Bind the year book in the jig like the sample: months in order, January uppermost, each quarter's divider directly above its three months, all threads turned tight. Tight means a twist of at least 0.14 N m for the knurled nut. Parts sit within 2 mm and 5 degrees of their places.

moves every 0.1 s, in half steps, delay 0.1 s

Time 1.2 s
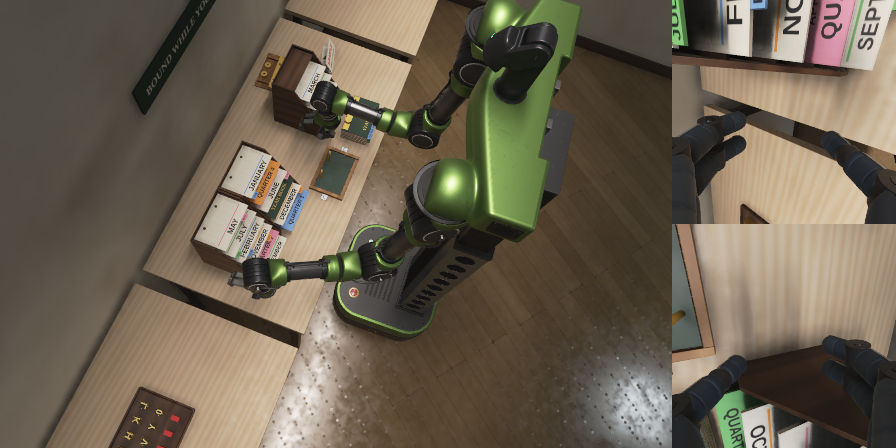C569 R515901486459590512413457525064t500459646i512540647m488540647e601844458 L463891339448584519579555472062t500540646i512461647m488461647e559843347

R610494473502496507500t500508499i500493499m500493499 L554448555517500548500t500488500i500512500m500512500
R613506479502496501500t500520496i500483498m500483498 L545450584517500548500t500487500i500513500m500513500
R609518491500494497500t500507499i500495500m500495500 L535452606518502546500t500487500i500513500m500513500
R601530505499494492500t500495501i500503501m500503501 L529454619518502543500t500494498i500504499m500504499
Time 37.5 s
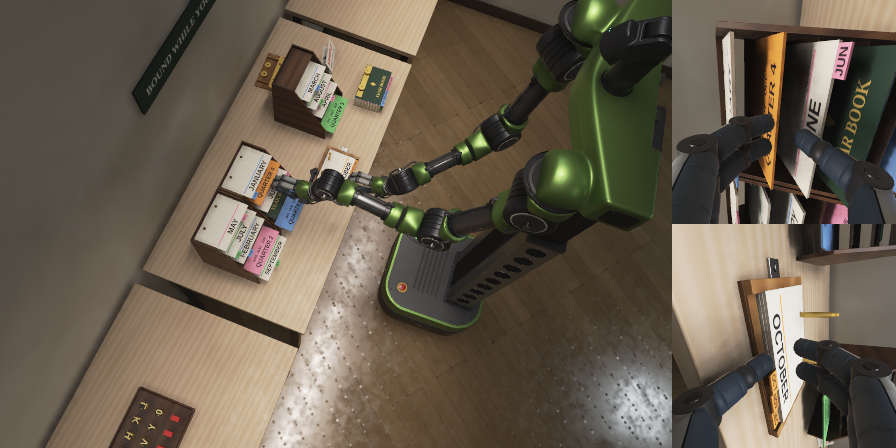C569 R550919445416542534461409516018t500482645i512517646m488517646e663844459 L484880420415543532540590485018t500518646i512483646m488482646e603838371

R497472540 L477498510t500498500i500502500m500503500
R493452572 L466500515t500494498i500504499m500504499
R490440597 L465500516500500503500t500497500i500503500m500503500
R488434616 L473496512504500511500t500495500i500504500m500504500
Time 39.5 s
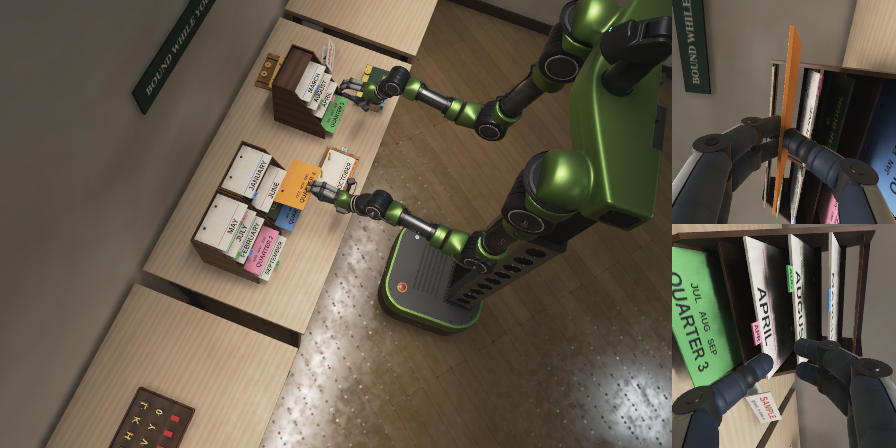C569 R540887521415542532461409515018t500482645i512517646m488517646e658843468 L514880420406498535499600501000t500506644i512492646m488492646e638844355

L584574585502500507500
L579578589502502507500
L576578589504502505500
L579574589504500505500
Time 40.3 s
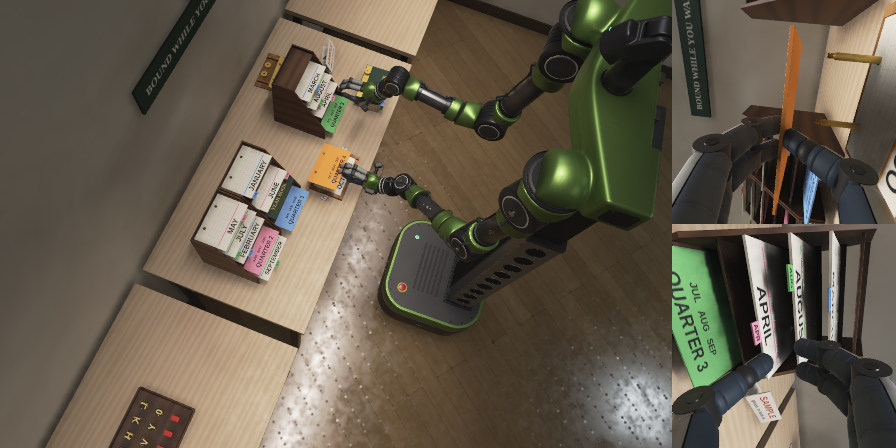C569 R540887521415542532461409515018t500482645i512517646m488517646e658843468 L540903449407492535492600503000t500506644i512492646m488492646e630844366

hold
L508502503500502500500
hold
L501498498
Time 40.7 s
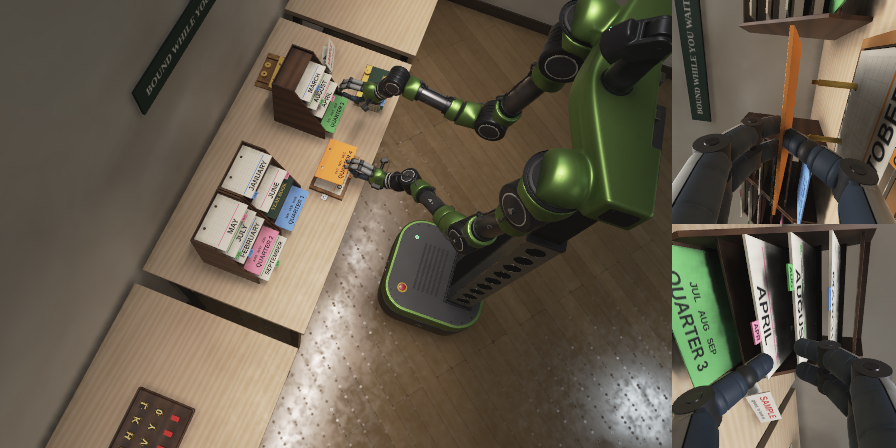C569 R540887521415542532461409515018t500482645i512517646m488517646e658843468 L545905454407492535492600503000t500506644i512492646m488492646e629843369

hold
hold
L502512497
L502524497500498497500
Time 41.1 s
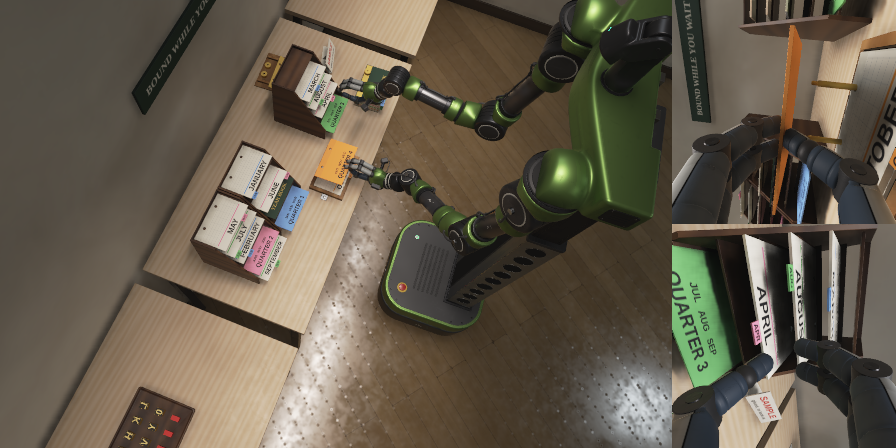C569 R540887521415542532461409515018t500482645i512517646m488517646e658843468 L545905454407492535492600503000t500506644i512492646m488492646e629843369

L504528498
L503524500
L504522498t500482490m500518491
L502522497
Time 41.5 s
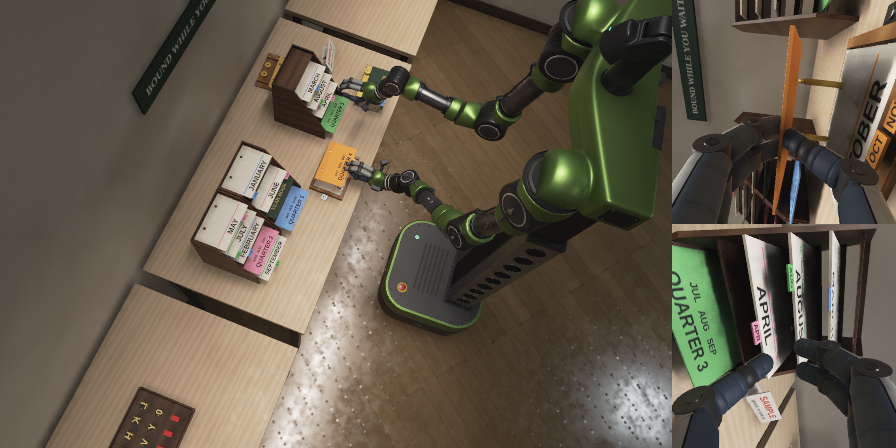C569 R540887521415542532461409515018t500482645i512517646m488517646e658843468 L545909454406493535493600503000t500506644i512492646m488492646e628843372

L501520498
L501518498
hold
L501506498
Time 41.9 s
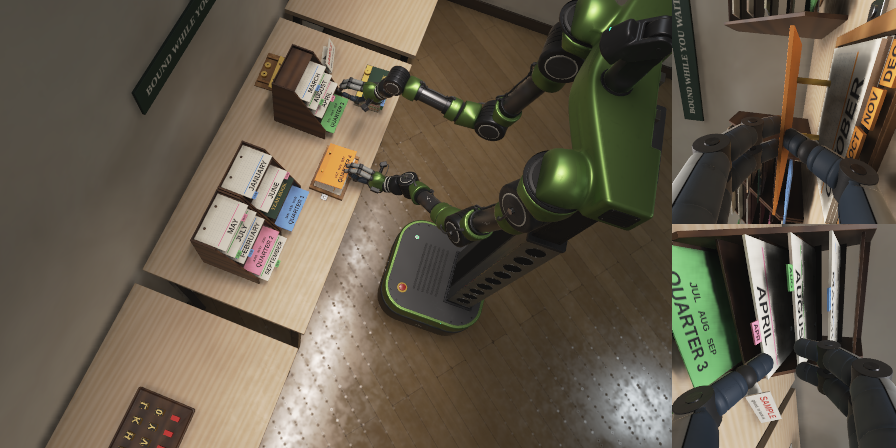C569 R540887521415542532461409515018t500482645i512517646m488517646e658843468 L546913454406493535493600503000t500506644i512492646m488492646e626842375

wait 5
L500498497
hold
hold
L502498497
hold
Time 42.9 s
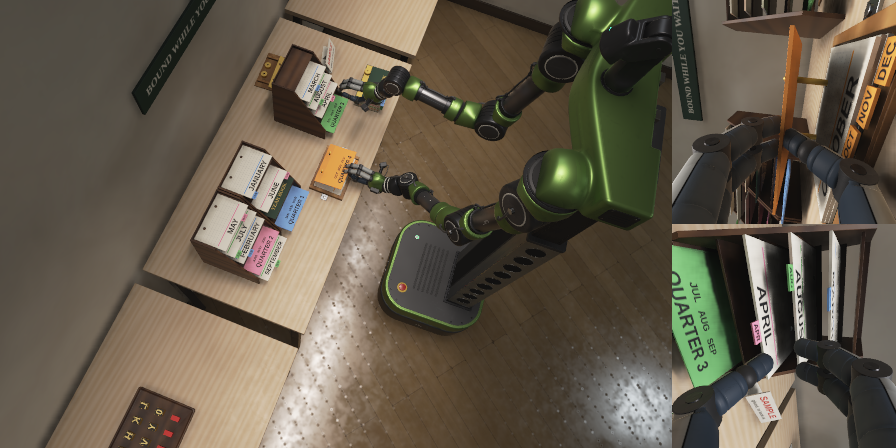C569 R540887521415542532461409515018t500482645i512517646m488517646e658843468 L545914454406493535493600503000t500506644i512492646m488492646e626842376

hold
L501498498
L501500498498500496500
L500500497496500489500
L500502497493498480500
L497506498488498469500
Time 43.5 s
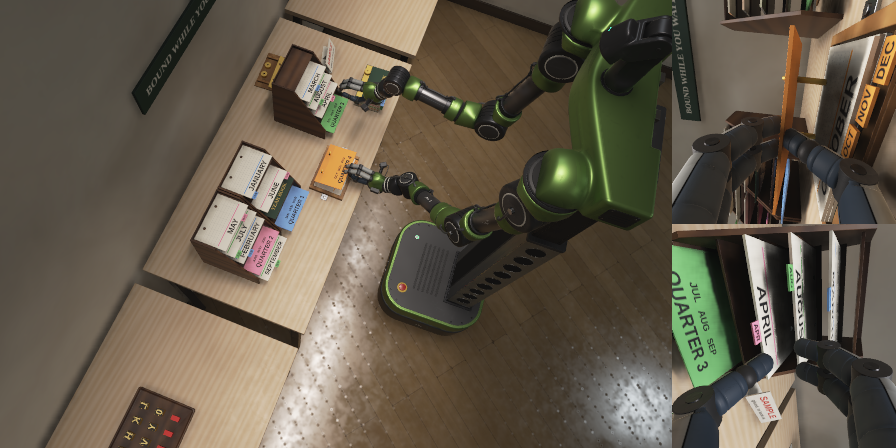C569 R540887521415542532461409515018t500482645i512517646m488517646e658843468 L545914453406495535496600501000t500506644i512492646m488492646e626842375

L498508499484500461500
L498510499482502457500
L500510500485502456500t500491496i500510496m500509496
L500510500486500459500t500499500i500500501m500500501
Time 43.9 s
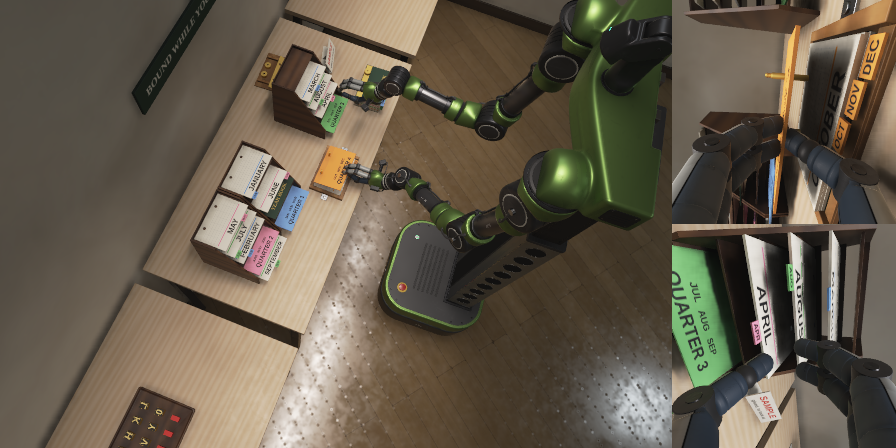C569 R540887521415542532461409515018t500482645i512517646m488517646e658843468 L545916453407516533515599494000t500507644i512493646m488493646e628843371

L503508500488500466500t500501499i500498500m500498500
L504504501492500477500t500501499i500497500m500497500
L518500493494500485500t500499499i500499500m500499500
L536494485497500490500t500500499i500499500m500499500
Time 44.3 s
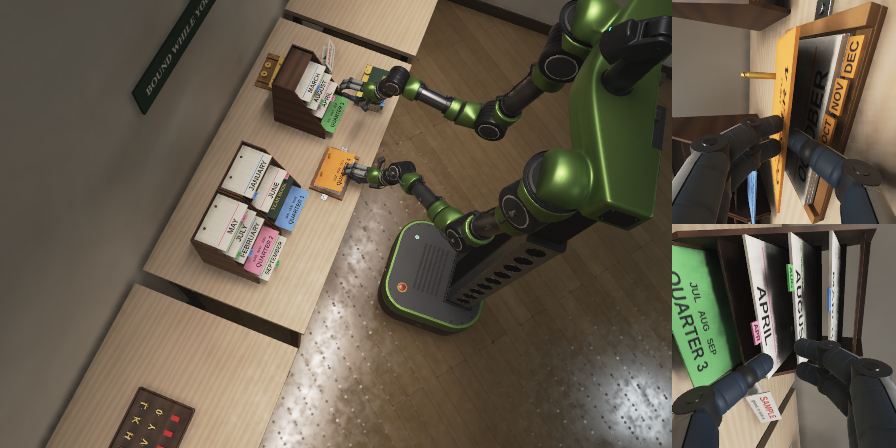C569 R540887521415542532461409515018t500482645i512517646m488517646e658843468 L545918453413537532535593487002t500509645i512491646m488491646e627843371

L541486458498500493500t500507500i500493500m500494500
L527472428498500496500t500510501m500493500
L498468399498500496500t500508501m500494500
L466472385
